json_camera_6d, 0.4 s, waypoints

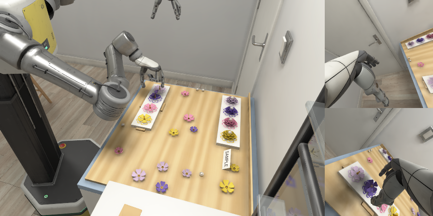R -46 -110 1080, 3 88 48, 100 1 -9, 47, tips 12 8 134, 16 97 136, 6 47 80, -11 43 71. L 14 -449 1119, -1 77 64, -100 4 -8, 104, tips 9 10 133, 25 -112 135, 6 -113 135, -11 -113 131. Base. Camera 702, 1 -77 -64
{"right": {"position": [-0.046, -0.110, 1.080], "rotation": [0.081, -0.483, 0.872, 0.996, 0.010, -0.088], "gripper": 0.047, "thumb": [0.012, 0.008, 0.134], "index": [0.016, 0.097, 0.136], "middle": [0.006, 0.047, 0.080], "ring": [-0.011, 0.043, 0.071]}, "left": {"position": [0.014, -0.449, 1.119], "rotation": [0.088, 0.636, -0.767, -0.996, 0.045, -0.077], "gripper": 0.104, "thumb": [0.009, 0.010, 0.133], "index": [0.025, -0.112, 0.135], "middle": [0.006, -0.113, 0.135], "ring": [-0.011, -0.113, 0.131]}, "base": [0.000, 0.000, 0.000]}

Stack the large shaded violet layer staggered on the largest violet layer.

{"right": {"position": [-0.055, -0.115, 1.089], "rotation": [-0.132, -0.312, 0.941, 0.986, -0.142, 0.091], "gripper": 0.037, "thumb": [0.013, 0.014, 0.134], "index": [0.016, 0.088, 0.136], "middle": [0.006, 0.047, 0.080], "ring": [-0.011, 0.043, 0.071]}, "left": {"position": [0.014, -0.449, 1.119], "rotation": [0.088, 0.636, -0.766, -0.996, 0.045, -0.077], "gripper": 0.104, "thumb": [0.009, 0.010, 0.133], "index": [0.025, -0.112, 0.135], "middle": [0.006, -0.113, 0.135], "ring": [-0.011, -0.113, 0.131]}, "base": [0.000, 0.000, 0.000]}
